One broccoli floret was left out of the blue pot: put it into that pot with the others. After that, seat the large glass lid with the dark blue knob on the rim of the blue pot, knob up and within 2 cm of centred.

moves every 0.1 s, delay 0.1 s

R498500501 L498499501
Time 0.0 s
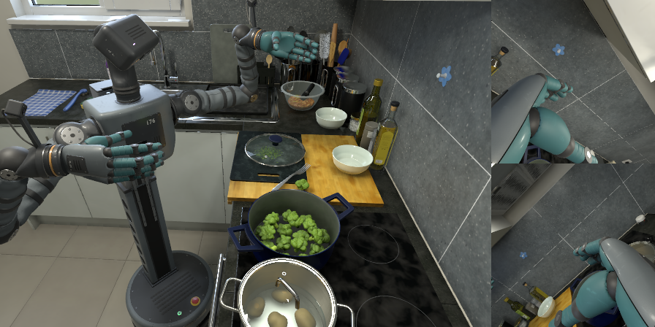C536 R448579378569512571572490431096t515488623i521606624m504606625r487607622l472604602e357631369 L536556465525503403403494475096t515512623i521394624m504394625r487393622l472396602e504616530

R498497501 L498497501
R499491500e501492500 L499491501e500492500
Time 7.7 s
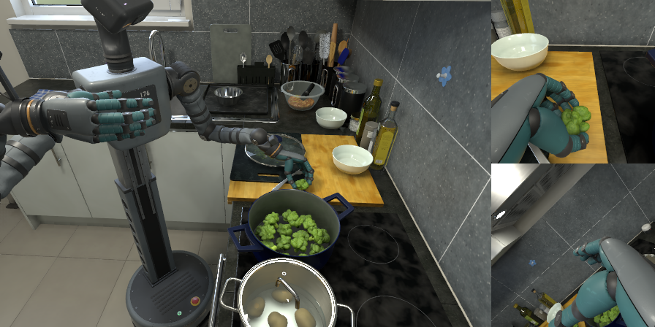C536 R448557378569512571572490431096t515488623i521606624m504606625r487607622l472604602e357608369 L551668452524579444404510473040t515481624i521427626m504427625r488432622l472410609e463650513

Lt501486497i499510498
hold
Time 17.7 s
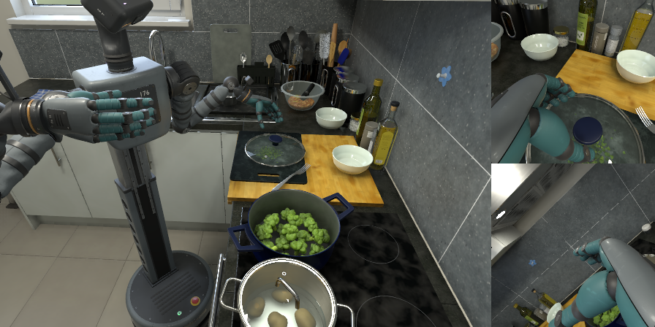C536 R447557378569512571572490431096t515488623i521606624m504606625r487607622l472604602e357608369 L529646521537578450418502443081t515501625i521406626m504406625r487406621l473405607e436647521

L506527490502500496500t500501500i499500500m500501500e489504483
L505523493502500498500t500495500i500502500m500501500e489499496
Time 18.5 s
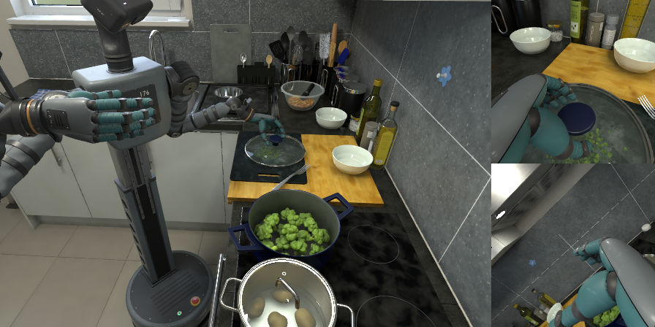C536 R447557378569512571572490431096t515488623i521606624m504606625r487607622l472604602e357608369 L532661516541578453418508443066t515492625i521412626m504411625r487409621l473407608e429647516

Lt500497500i500504500m500505500r500505500l500503501
Lr500505500l500504501
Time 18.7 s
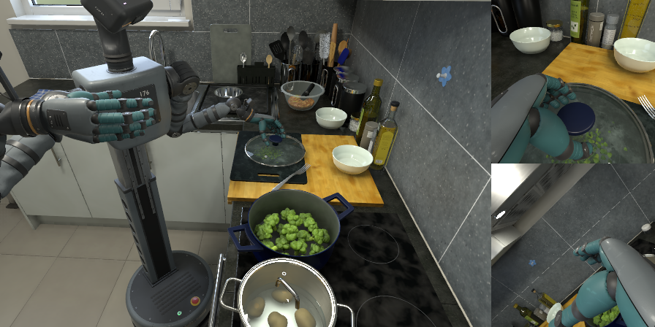C536 R447557378569512571572490431096t515488623i521606624m504606625r487607622l472604602e357608369 L532661516541578453418508443069t515495625i521411626m504411625r487410621l473407608e430647516

Lt500495500i500504500m500505500r500505500l500505500
Li500504500m500505500r500505500l499502500
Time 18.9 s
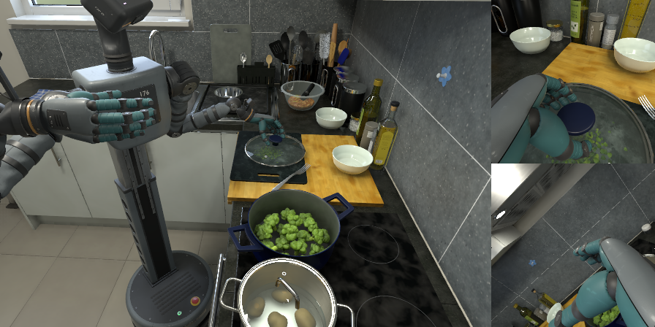C536 R447557378569511571572490431096t515488623i521606624m504606625r487607622l472604602e357608369 L532661516541578453418508443063t515492625i521415626m504415625r487414621l473412610e430647516

Li500504500m500505500r500505500l499499499
Lt500496500i500505500m500505500r500505500l499497498
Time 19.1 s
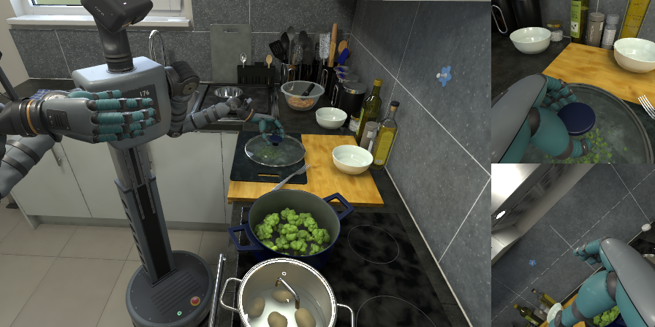C536 R447557378569511571572490431096t515488623i521606624m504606625r487607622l472604602e357608369 L532661516541578453418508443057t515489624i521417626m504418625r487417621l474417611e430647516

Lt500496500i500505500m500505500r500505500l499497498
Lt500496500i500505500m500505500r500505500l499497498
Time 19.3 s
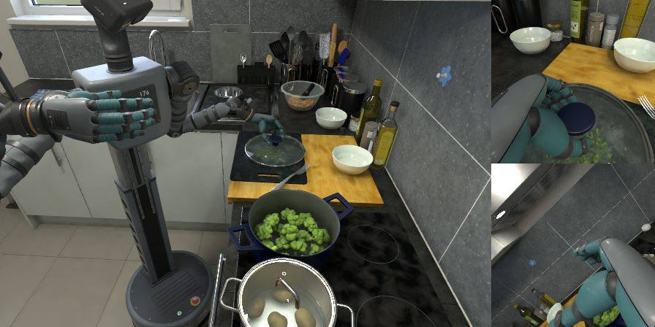C536 R447557378569511571572490431096t515488623i521606624m504606625r487607622l472604602e357608369 L532661516541578453418508443053t515488624i521419626m504421625r487420622l474417611e430647516

Lt500496500i500499500m500505500r500505500l499492498
Lt500496500i500499500m500505500r501500500
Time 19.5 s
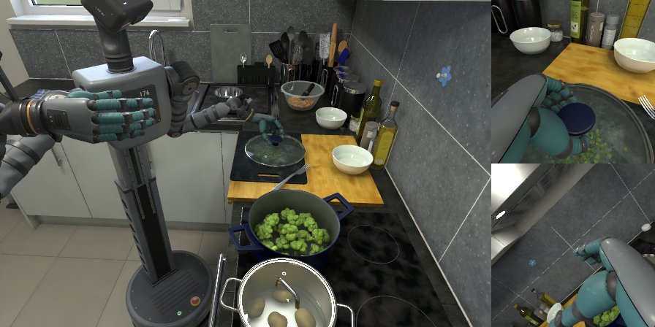C536 R448557378569512571572490431096t515488623i521606624m504606625r487607622l472604602e357608369 L532661516541578453418508443048t515485624i521421626m504424625r487423622l474418611e430647516

Lt500501500m500505500r500499500
Lt500501500m500505500
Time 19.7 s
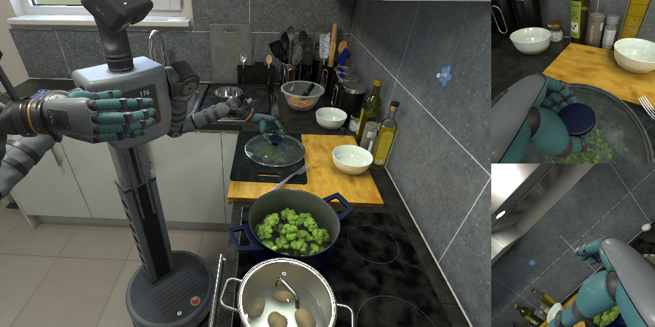C536 R448557378569512571572490431096t515488623i521606624m504606625r487607622l472604602e357608369 L532661516541578453418508443046t515484624i521420626m504427625r487423622l473412610e430647516

Lm500505500
Lm500505500
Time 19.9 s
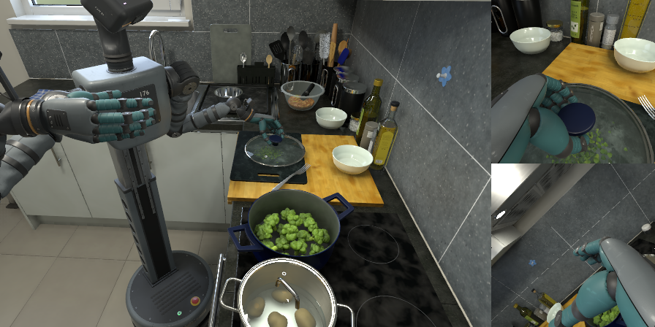C536 R447557378569511571572490431096t515488623i521606624m504606625r487607622l472604602e357608369 L532661516541578453418508443045t515485624i521420626m504430625r487422622l473410609e430647516

Lt500499500m500501500
Lt500493499i500504499m500501499r500501500
Lt501487498i500507499m500502498r500502500
Lt501484497i500509499m500504498l500501500
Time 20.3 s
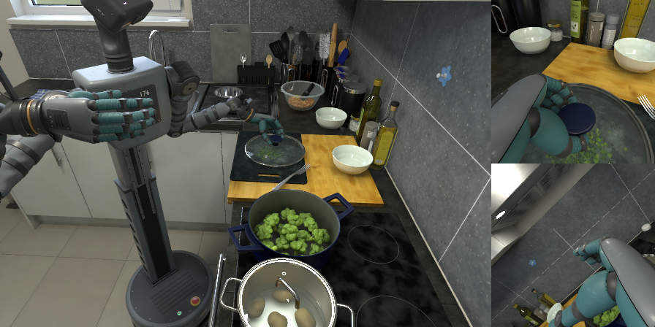C536 R448557378569512571572490431096t515488623i521606624m504606625r487607622l472604602e357608369 L532661516541578453418508443040t515482624i521421625m504433625r487422622l472410609e430647516

Lt501486498r500503500
Lt501486498i500509499m500505499
Ll500502500
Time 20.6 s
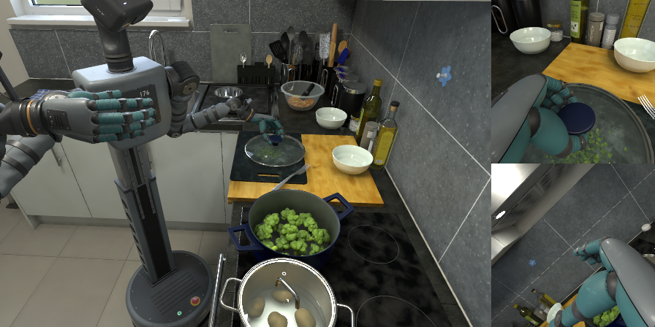C536 R448557378569511571572490431096t515488623i521606624m504606625r487607622l472604602e357608369 L532662516541578453418509443038t515481624i521422625m504433625r487422622l473411609e429647515

hold
L499498501r500504499
L499493501499500500500m500503499l500501500e500498506
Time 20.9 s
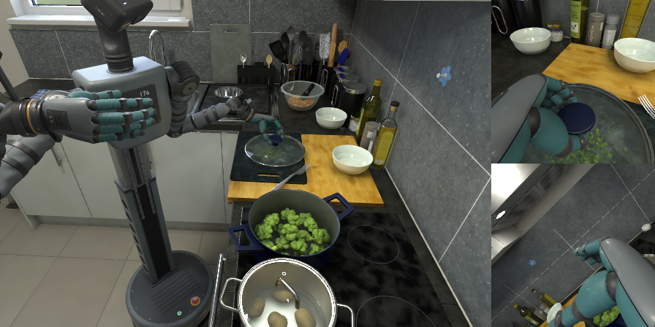C536 R448557378569512571572490431096t515488623i521606624m504606625r487607622l472604602e357608369 L532661516541578453418509443038t515481624i521422625m504434625r487422622l473413609e429647515

L499487501499500499500e500496511
L499481500e501493517
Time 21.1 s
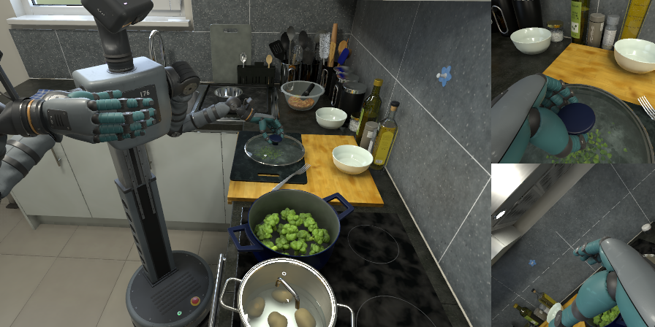C536 R448557378569512571572490431096t515488623i521606624m504606625r487607622l472604602e357608369 L532660516541578453419508443038t514480624i521422625m504434625r487423621l473413609e429647516

L499477500t502487498i499509499m501504499l500502500e504493517
L499475501
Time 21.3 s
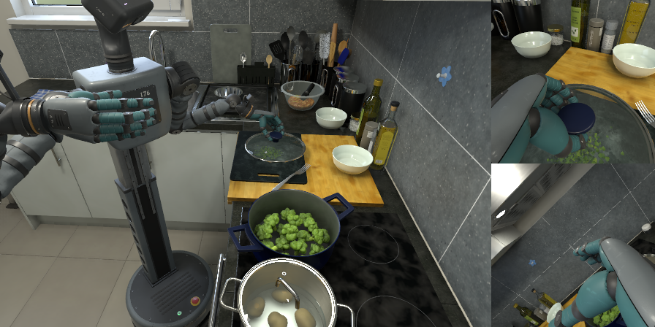C536 R448557378569512571572490431096t515488623i521606624m504606625r487607622l472604602e357608369 L532656516541578453419509443038t514480624i521422625m504434625r487424621l473414609e429646519

L499476501
L499481501
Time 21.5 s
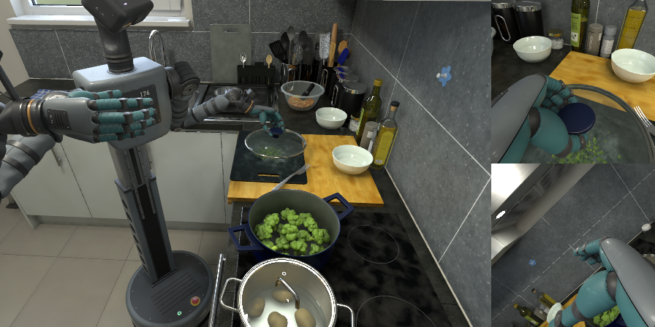C536 R448557378569512571572490431096t515488623i521606624m504606625r487607622l472604602e357608369 L532651516542578453419509443038t515480624i521422625m504434626r487424621l473415609e431644522

L499487501m500504498l500501500
L499493500
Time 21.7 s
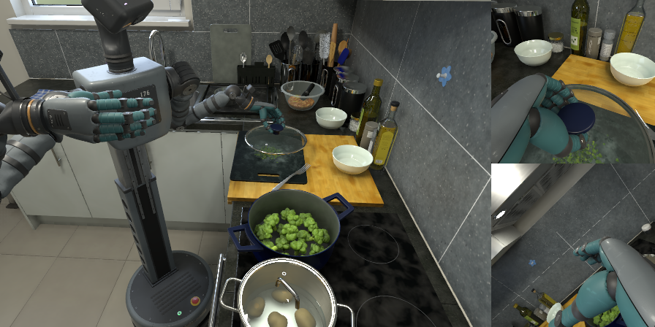C536 R448557378569512571572490431096t515488623i521606624m504606625r487607622l472604602e357608369 L533648516541578453419509443038t515480624i521421625m504434626r487425621l473416609e432644524

hold
L498498501
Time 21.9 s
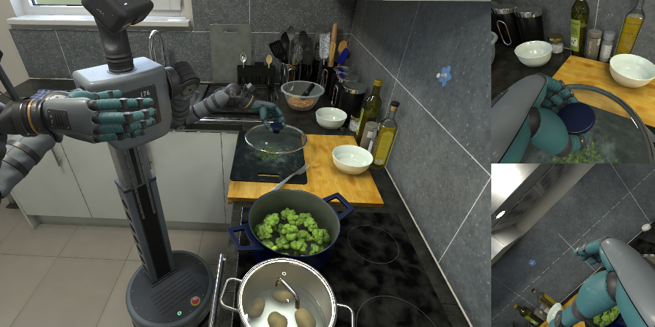C536 R448557378569512571572490431096t515488623i521606624m504606625r487607622l472604602e357608369 L533647516541578453419509443038t515480624i521421625m504434625r487426621l473416609e433643525

L498498501t502487498i500510499l500501500
L499497500
L502494495500501500500
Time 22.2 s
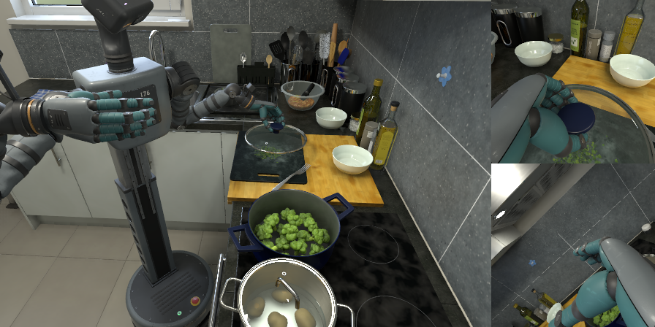C536 R448557378569512571572490431096t515488623i521606624m504606625r487607622l472604602e357608369 L532647516541578453419509443038t515480624i521421626m504434625r487426621l473417609e433643525

L505490489500502500500
L509486481500504500500
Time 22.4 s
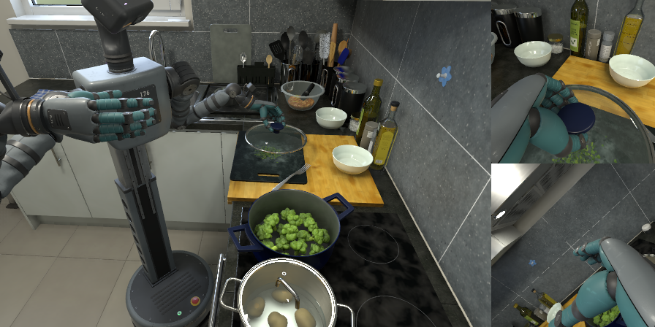C536 R448557378569512571572490431096t515488623i521606624m504606625r487607622l472604602e357608369 L533646515541578453418509443038t515480624i521421626m504433625r487426621l473417609e434644525

L513482475500506500500
L517477469500507499500
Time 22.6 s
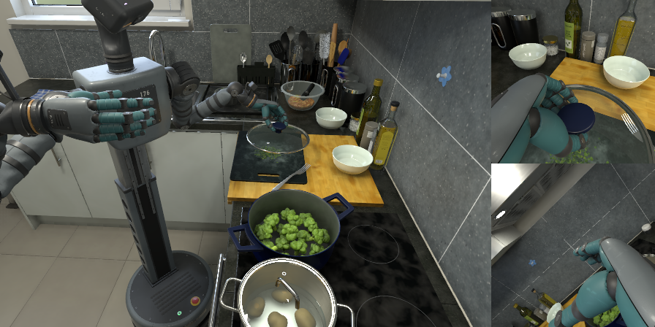C536 R448557378569512571572490431096t515488623i521606624m504606625r487607622l472604602e357608369 L535643511540578452417509445038t515480624i521421626m504433625r487426621l473417609e438644526

L519474464500507499500
L520473460500508500500
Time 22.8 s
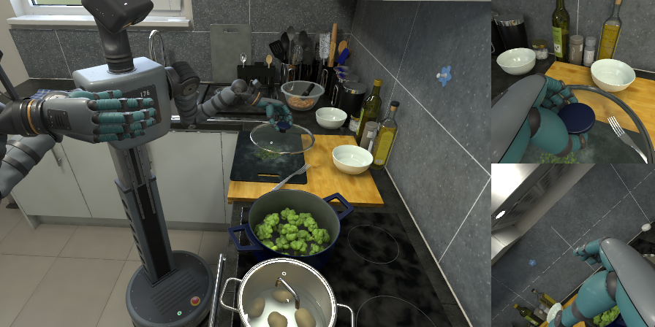C536 R448557378569512571572490431096t515488623i521606624m504606625r487607622l472604602e357608369 L540638502537578449413509451038t515480624i521421626m504433625r487426621l473417609e452643529

L521474459500508500500
L523478458500509499500
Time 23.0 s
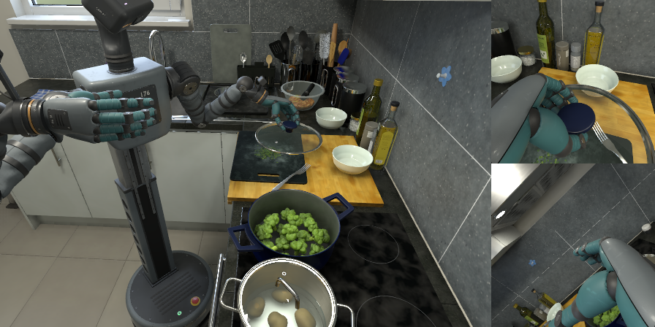C536 R448557378569512571572490431096t515488623i521606624m504606625r487607622l472604602e357608369 L543634495534578448411509455038t515480624i521421626m504433625r487426621l473417609e458643529

L522483456500510499500
L518489453501512499500
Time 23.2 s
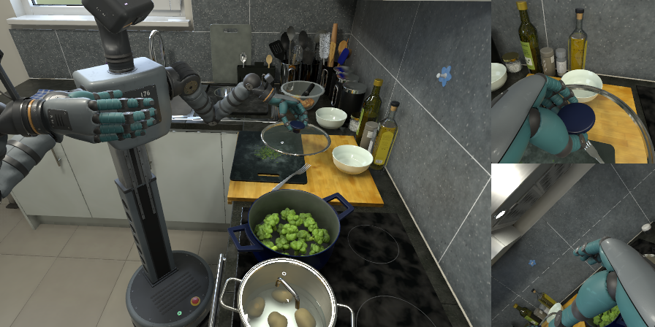C536 R448557378569512571572490431096t515488623i521606624m504606625r487607622l472604602e357608369 L549629485531578446408509461038t515480624i521421626m504433625r487426621l473417609e469640529

L513494451501514499500
L503496449500513499500
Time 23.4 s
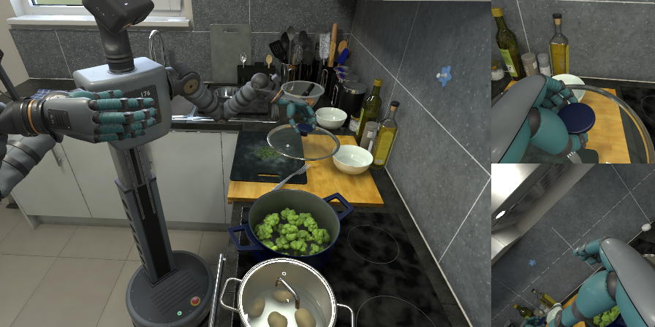C536 R448557378569512571572490431096t515488623i521606624m504606625r487607622l472604602e357608369 L553627475526579444405510470038t515480624i521421626m504433625r487426621l473417609e478637527

L494497448499511499500
L488498448499510499500
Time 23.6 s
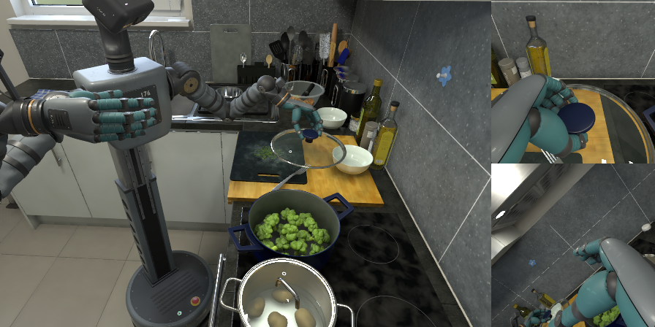C536 R448557378569512571572490431096t515488623i521606624m504606625r487607622l472604602e357608369 L555627463520579442403510479038t515480624i521421626m504433625r487426621l473417609e484634525

L484498449499509499500
L482498449500508499500
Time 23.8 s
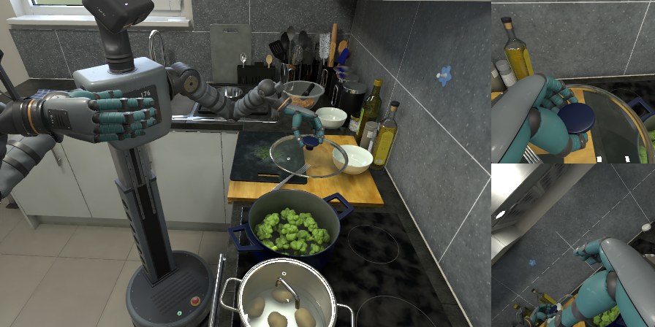C536 R448557378569512571572490431096t515488623i521606624m504606625r487607622l472604602e357608369 L552627452516579440401510487038t515480624i521421626m504433625r487426621l473417609e489633522

L481498449500508499500
L480498450499509500500
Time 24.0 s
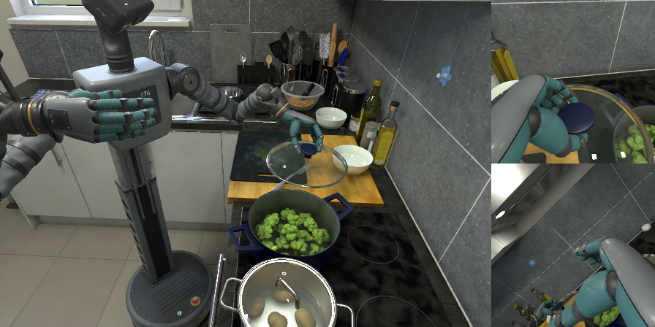C536 R448557378569512571572490431096t515488623i521606624m504606625r487607622l472604602e357608369 L549627440513579440401511493038t515480624i521421626m504433625r487426621l473417609e493632517

L479498450499510500500
L479498450499510499500
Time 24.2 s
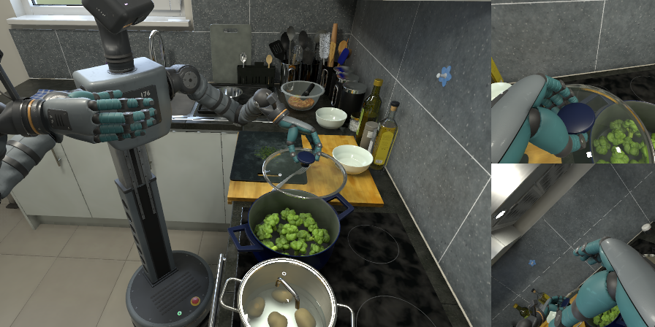C536 R448557378569512571572490431096t515488623i521606624m504606625r487607622l472604602e357608369 L544627429509579439401511499038t515480624i521421626m504433625r487426621l473417609e496632510

L480498451499510499500
L482500456500509500500
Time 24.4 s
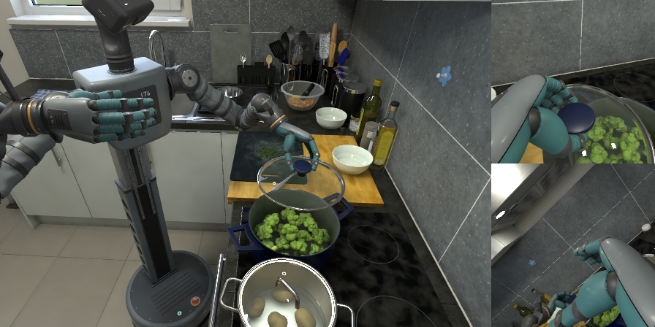C536 R448557378569512571572490431096t515488623i521606624m504606625r487607622l472604602e356608369 L539627415504579439401511508038t515480624i521421626m504433625r487426621l473417609e499633498

L486503463500508500500e502500471
L490507470499505500500t503488498m501505498r500501500l500501500e499501478
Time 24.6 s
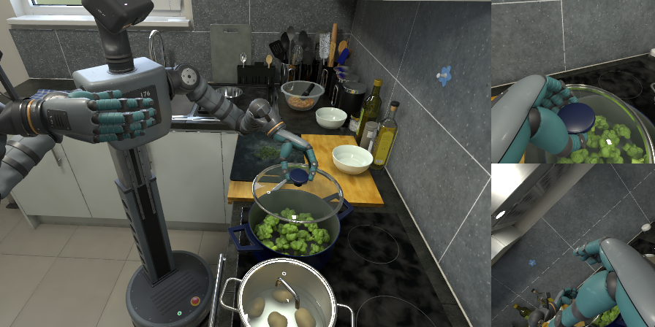C536 R448557378569512571572490431096t515488623i521606624m504606625r487607622l472604602e356608369 L536628408501579439401511513038t515480624i521421626m504433625r487426621l473417609e499633494

L494510477499502500500
L497510484
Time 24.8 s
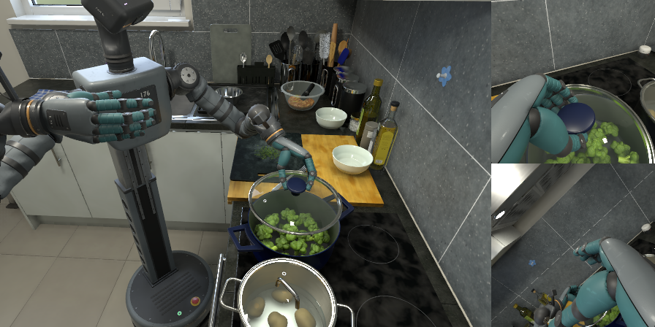C536 R448557378569511571572490431096t515488623i521606624m504606625r487607622l472604602e356608369 L534630401498579439402511517038t515480624i521421626m504433625r487426621l473418609e499633490

L498508490
L498503496
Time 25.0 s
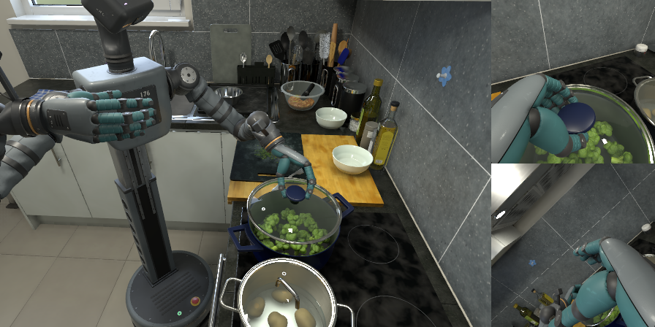C536 R448557378569511571572490431096t515488623i521606624m504606625r487607622l472604602e356608369 L534632397498579439402511517037t516480624i521421626m504434625r487427621l473418609e498634487

L499500500
hold
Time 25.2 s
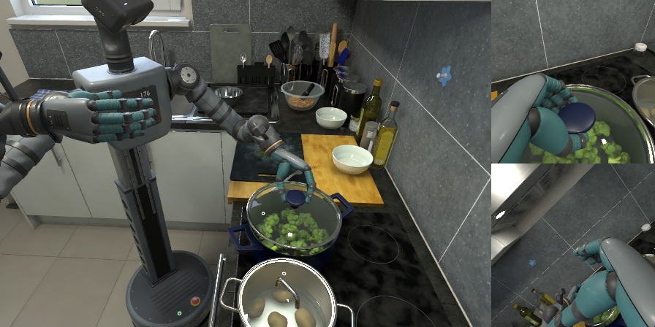C536 R448557378569511571572490431096t515488623i521606624m504606625r487607622l472604602e356608369 L533634395498579439402511517037t516480624i521421626m504434625r487427621l473418609e498635486

hold
hold
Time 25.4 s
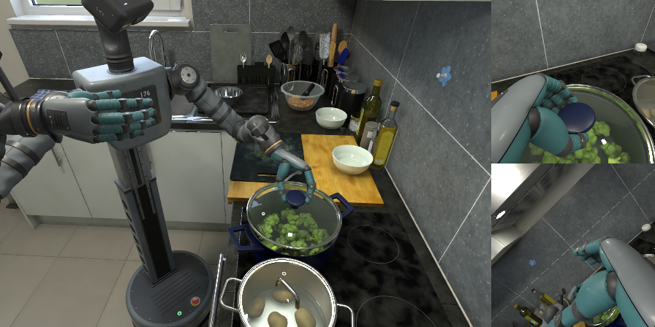C536 R448557378569512571572490431096t515488623i521606624m504606625r487607622l472604602e356608369 L533634395498579439402511517037t516480624i521421626m504434625r487427621l473418609e498635486

L500500502
L500502502499500499500
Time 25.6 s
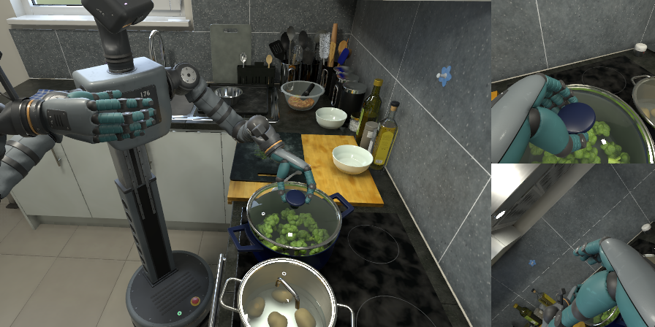C536 R448557378569512571572490431096t515488623i521606624m504606625r487607622l472604602e356608369 L533634395498579439402511517037t516480624i521421626m504434625r487427621l473418609e498635486

L499503503
L499503503499500499500
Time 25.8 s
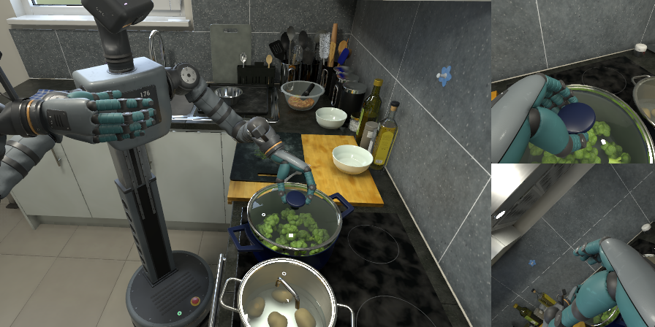C536 R448557378569512571572490431096t515488623i521606624m504606625r487607622l472604602e356608369 L534635395499579438402512517037t516480624i521421626m504434625r487427621l473418609e497635487

L500503502
L500503502
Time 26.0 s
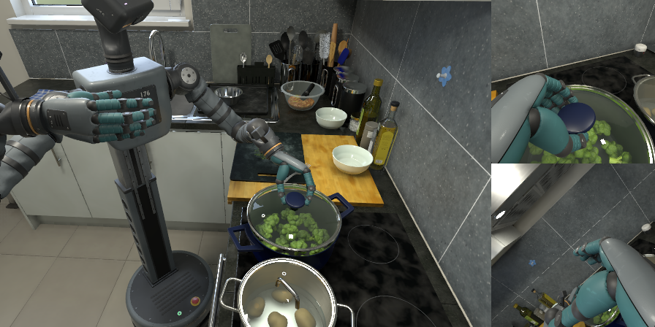C536 R448557378569512571572490431096t515488623i521606624m504606625r487607622l472604602e356608369 L533636396499578438402513517037t516480624i521421626m504434625r487427621l473418609e497636488

L499503502
L499503501
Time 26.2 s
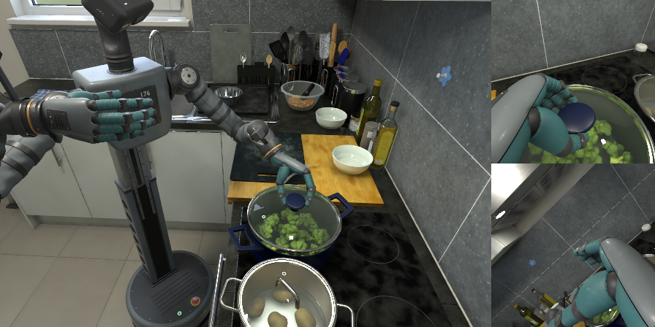C536 R448557378569512571572490431096t515488623i521606624m504606625r487607622l472604602e356608369 L534637396499578438402513517037t516480624i521421626m504434625r487427621l473418609e496636488

L499503501
L499503501
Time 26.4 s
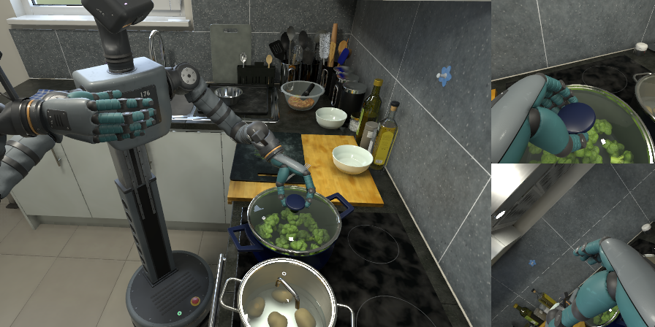C536 R448557378569512571572490431096t515488623i521606624m504606625r487607622l472604602e356608369 L534638396499578438402513517037t516480624i521421626m504434625r487427621l473418609e496637488

L499503502t501488498l500501500
L499503502
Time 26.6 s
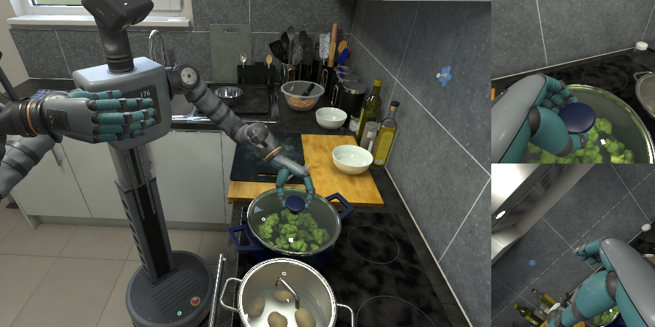C536 R448557378569511571572490431096t515488623i521606624m504606625r487607622l472604602e356608369 L534639396499578438402513517037t516480624i521421626m504434625r487427621l473418609e495637489

L499504502
L499505502
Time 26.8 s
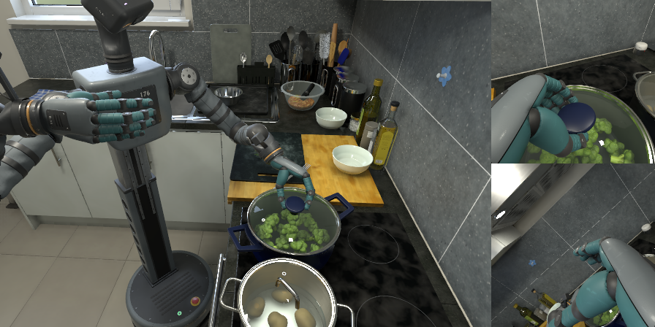C536 R447557378569511571572490431096t515488623i521606624m504606625r487607622l472604602e356608369 L534640395500578438402513517037t516480624i521421626m504434625r488427621l473419609e495637489

L500498502500500500500
L499498502
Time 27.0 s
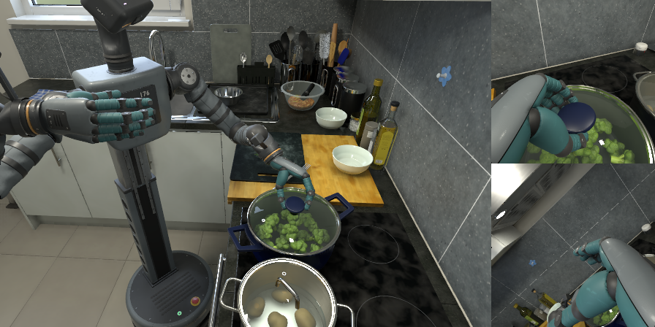C536 R447557378569511571572490431096t515488623i521606624m504606625r487607622l472604602e356608369 L534640395500578437403514517037t516479624i521421626m504434625r488427620l473419609e495638489

hold
hold
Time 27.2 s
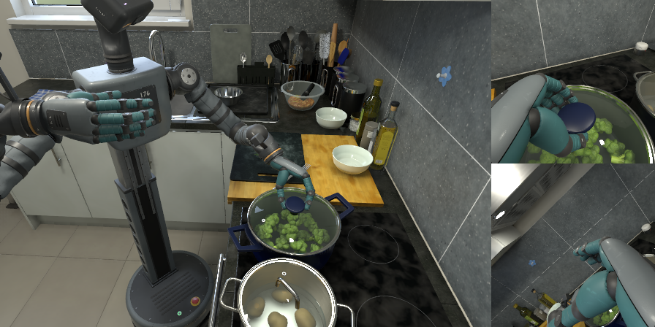C536 R448557378569511571572490431096t515488623i521606624m504606625r487607622l472604602e356608369 L534640395500578438402514517037t516479624i521421626m504434625r488427621l473419609e495638489

hold
hold
Lt500489498l500501500
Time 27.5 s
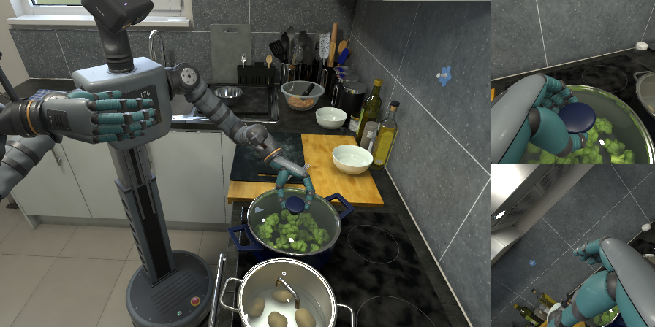C536 R447557378569511571572490431096t515488623i521606624m504606625r487607622l472604602e356608369 L533640395500578438402514517037t515479624i521421626m504434625r488427621l473419609e495638489

L499500502t500495499i500505499m500502499
Lt501500500i500499500m500499500l500499500
Lt500501500r500499500l500498500
Lt500502500i500499500m500498500r500498500l500497500
L500499502t500502500i500498500m500498500r500497500l500497500
